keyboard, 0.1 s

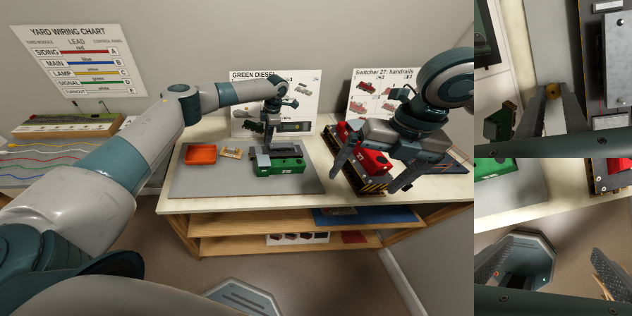R 324 364 261, 0 100 0, 94 0 -33, 128. L 141 531 606, 1 100 0, 5 0 -100, 24. Camera 557, 0 73 68, 100 0 0

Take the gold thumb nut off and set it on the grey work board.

L> x24
